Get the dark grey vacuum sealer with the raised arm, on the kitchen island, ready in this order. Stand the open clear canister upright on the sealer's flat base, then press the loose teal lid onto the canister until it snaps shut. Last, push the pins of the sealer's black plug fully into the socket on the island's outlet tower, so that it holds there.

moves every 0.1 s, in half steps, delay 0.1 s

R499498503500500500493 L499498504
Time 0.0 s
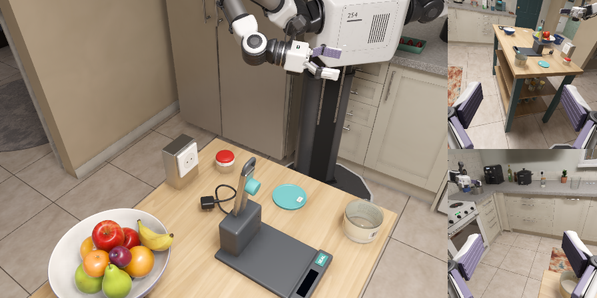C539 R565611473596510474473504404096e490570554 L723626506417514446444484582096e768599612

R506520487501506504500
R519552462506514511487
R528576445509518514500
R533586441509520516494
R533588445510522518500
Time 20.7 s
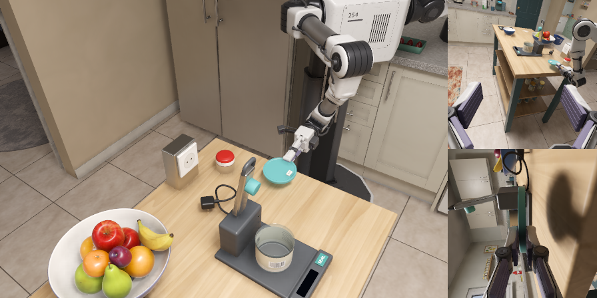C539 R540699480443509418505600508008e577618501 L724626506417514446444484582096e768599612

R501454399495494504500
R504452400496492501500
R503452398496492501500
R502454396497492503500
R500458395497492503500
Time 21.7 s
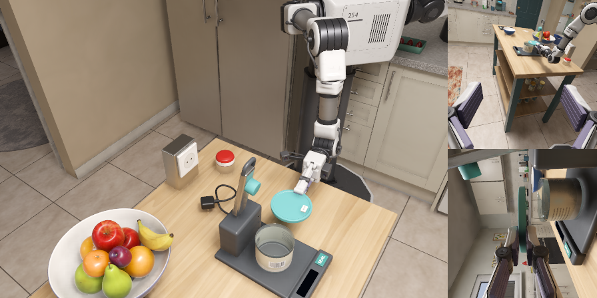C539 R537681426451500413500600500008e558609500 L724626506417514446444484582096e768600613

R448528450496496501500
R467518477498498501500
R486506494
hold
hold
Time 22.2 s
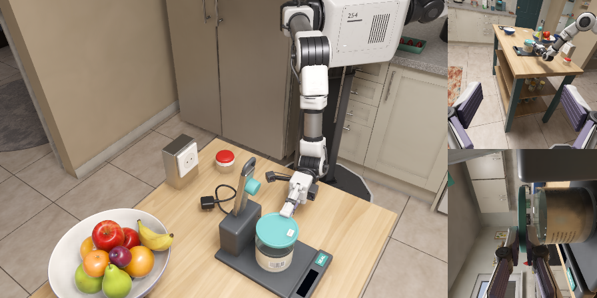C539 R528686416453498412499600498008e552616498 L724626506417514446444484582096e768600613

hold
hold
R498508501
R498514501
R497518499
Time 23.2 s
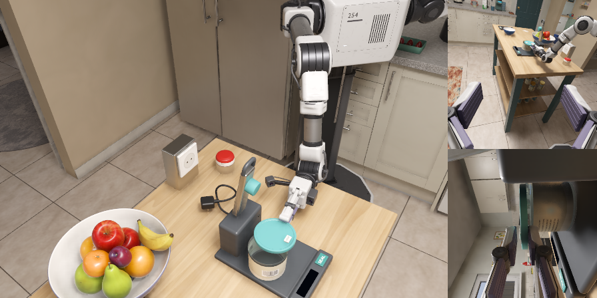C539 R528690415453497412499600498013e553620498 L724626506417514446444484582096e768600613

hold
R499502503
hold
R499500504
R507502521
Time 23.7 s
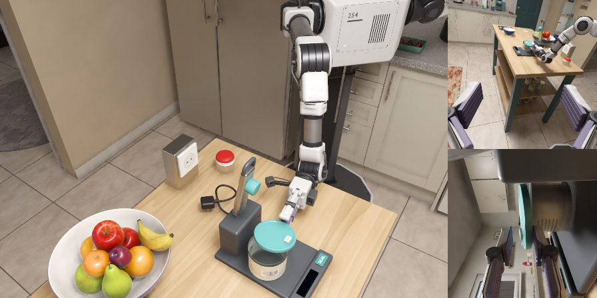C539 R528690415453497412499600498026e553621498 L724626506417514446444484582096e768600613

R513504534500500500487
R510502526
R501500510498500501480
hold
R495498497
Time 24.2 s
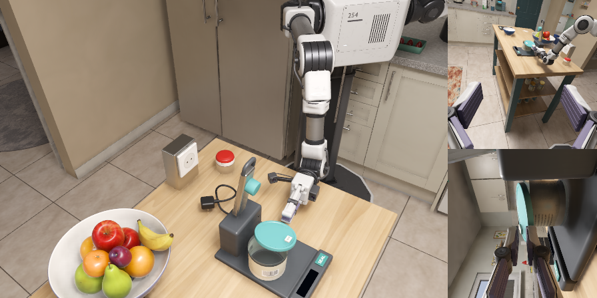C539 R531691420453497412498600498000e554620498 L724626506417514446444484582096e768600613

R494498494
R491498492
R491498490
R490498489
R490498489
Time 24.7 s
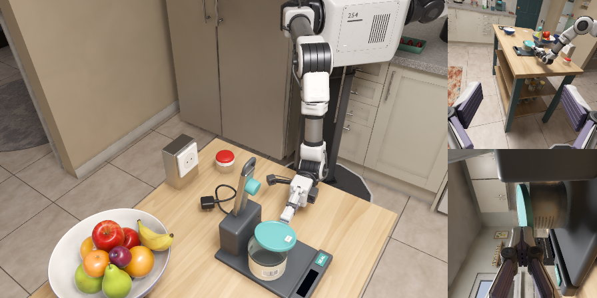C539 R529691417453497412498600497000e553621498 L724626506417514446444484582096e768600613

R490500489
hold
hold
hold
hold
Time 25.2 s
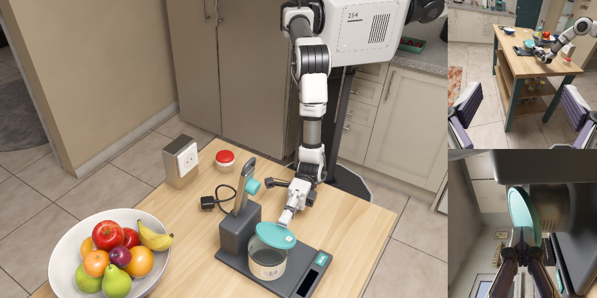C539 R528691415453497412498600497000e553622498 L724626506417514446444484582096e768600613

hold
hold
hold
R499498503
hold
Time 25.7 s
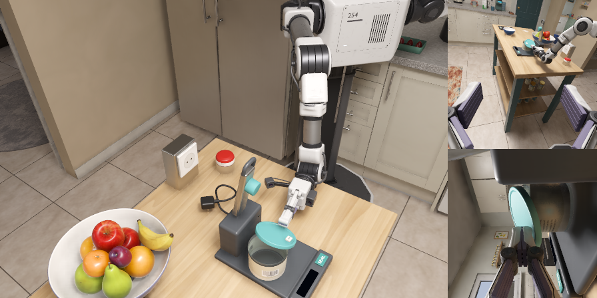C539 R528691415453497412498600498000e553622498 L724626506417514446444484582096e768600613

hold
hold
R496492499
R496486499
R496482499
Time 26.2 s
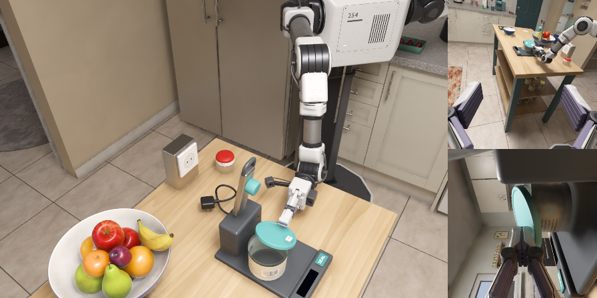C539 R528690415453497412498600497000e552621498 L724626506417514446444484582096e768600613

R496482499
R499480504
R505478515
R514484529
R517492539
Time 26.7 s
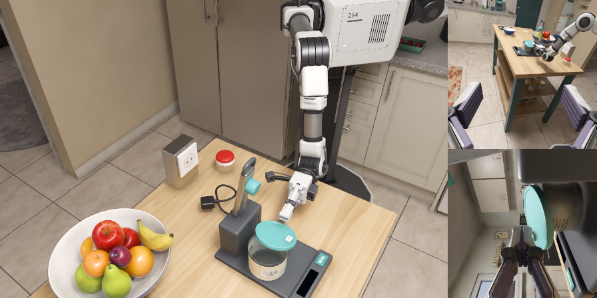C539 R529685418453497412498600498000e553615499 L724626506417514446444484582096e768600613

R512498530
hold
hold
hold
hold
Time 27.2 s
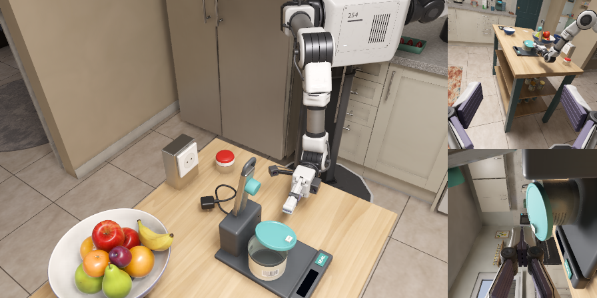C539 R531685421453497412498600498000e554614499 L724626506417514446444484582096e768600613

hold
R496516506499500498532
R494534506499500498538
R489538499
R488530489
R486514482
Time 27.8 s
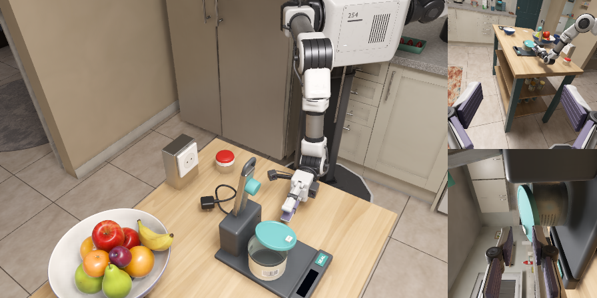C539 R530691421453497412499600497038e554620498 L724626506417514446444484582096e768600613

R484500478500500500484
R487488485
R492482496
R498484501
hold
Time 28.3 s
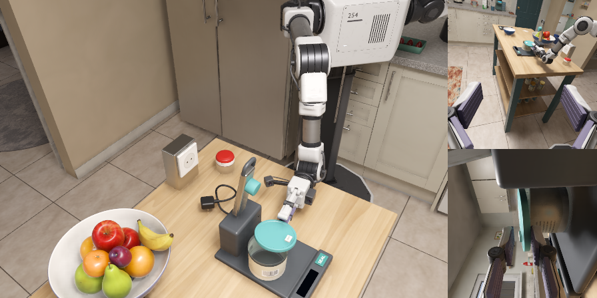C539 R528690417453497412499600497022e552620498 L724626506417514446444484582096e768600613

R499498503
R497500503500500500478
hold
hold
hold
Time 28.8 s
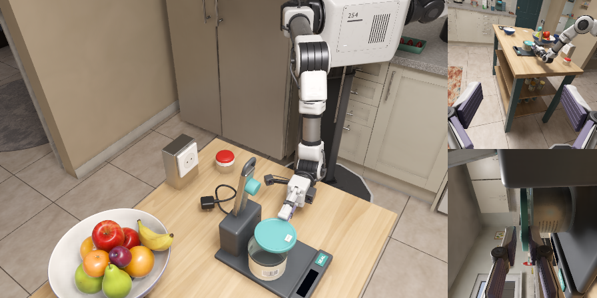C539 R528690417453497412499600497008e552620498 L724626506417514446444484582096e768600613

hold
hold
R494486494
R488476483
R481478473
R478490469
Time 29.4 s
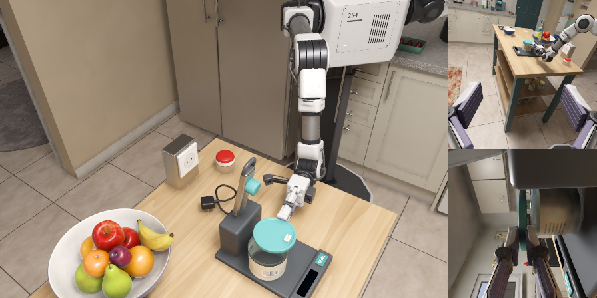C539 R526687413453497412499600497008e551618498 L724626506417514446444484582096e768600613

R483498480
hold
R497498503
hold
hold
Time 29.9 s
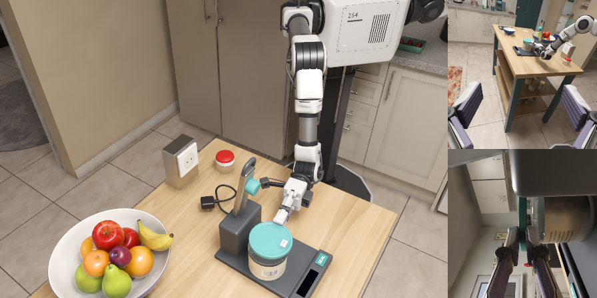C539 R524686411453497412499600497008e549619498 L724626506417514446444484582096e768600613

hold
R496506501
R496512499
R497516499
R498514501502500499510
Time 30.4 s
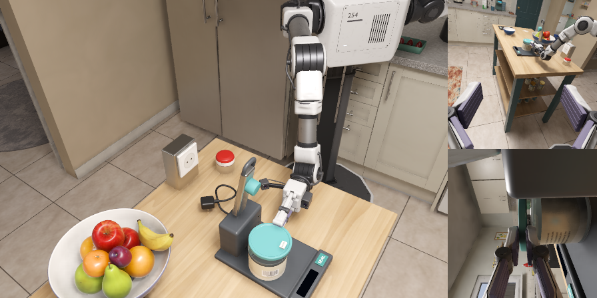C539 R524688410453497412499600497008e549622498 L724626506417514446444484582096e768600613

R497510503
hold
R497500503
R499500503500500500510
hold
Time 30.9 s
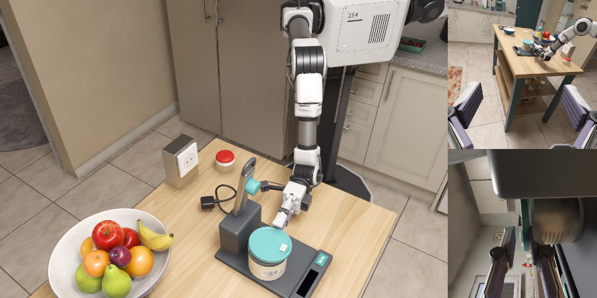C539 R524690410453498412499600498028e550623498 L724626506417514446444484582096e768600613

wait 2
R499500504
R506504517
R512506530
R510504526
R502500512
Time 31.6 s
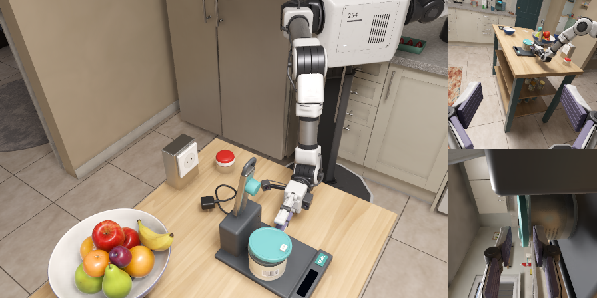C539 R526691414453498412499600499028e551622498 L724626506417514446444484582096e768600613

hold
R496500501498500501486
hold
R499498503
hold
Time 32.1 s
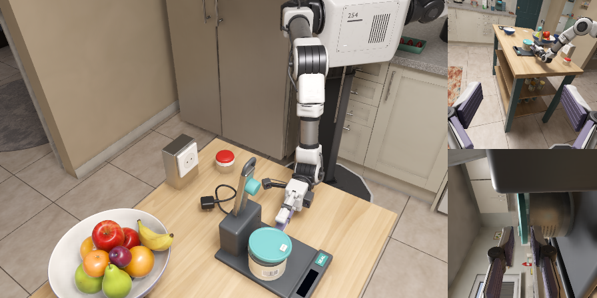C539 R526691414453497412498600498014e551622498 L724626506417514446444484582096e768600613

R499498503499500498486
hold
R496498501
hold
hold
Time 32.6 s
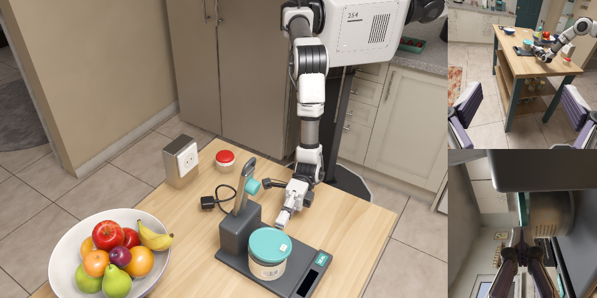C539 R526691414453497412499600498000e551622498 L724626506417514446444484582096e768600613

hold
R517498482
R536498461
R542498453
R533500460
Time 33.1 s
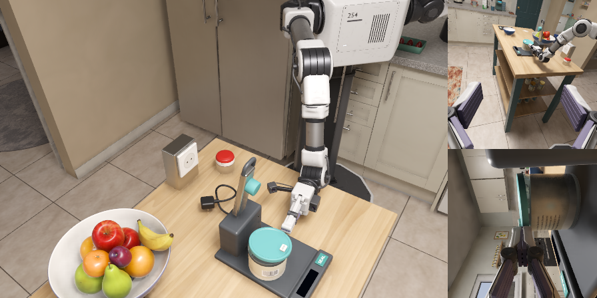C539 R531691408453497412499600497000e556626498 L724626506417514446444484582096e768600613

R512498473
R492498488
R481498493
R482500495
R489498497
